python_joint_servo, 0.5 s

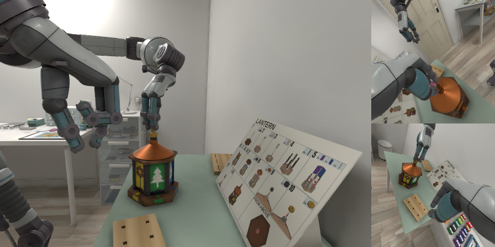R joints 42 95 -34 124 97 -44 -14, 520 -400 284, 0 -1 -100, 75 66 0, 0, tips 21 44 153, 24 72 155, 9 54 93. L joints 110 31 -104 101 118 -50 -47, 599 -70 249, -2 1 -100, 25 97 0, 11, tips 21 -42 153, 34 -72 154, 8 -73 153. Torso joints 521. Base. Camera 657 -726 371, 7 98 -18, 100 -7 2
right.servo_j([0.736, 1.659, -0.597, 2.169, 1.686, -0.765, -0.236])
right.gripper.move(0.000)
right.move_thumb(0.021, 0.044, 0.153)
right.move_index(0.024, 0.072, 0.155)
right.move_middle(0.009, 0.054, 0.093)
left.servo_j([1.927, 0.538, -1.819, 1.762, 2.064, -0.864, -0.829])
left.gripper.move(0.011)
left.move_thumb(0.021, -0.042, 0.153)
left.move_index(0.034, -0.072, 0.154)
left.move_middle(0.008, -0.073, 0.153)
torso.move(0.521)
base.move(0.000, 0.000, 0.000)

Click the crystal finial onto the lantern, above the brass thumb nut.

right.servo_j([0.735, 1.658, -0.597, 2.168, 1.685, -0.765, -0.236])
left.servo_j([1.924, 0.536, -1.819, 1.760, 2.063, -0.863, -0.829])
left.gripper.move(0.026)
left.move_thumb(0.021, -0.033, 0.153)
left.move_index(0.034, -0.083, 0.155)
left.move_middle(0.008, -0.083, 0.154)
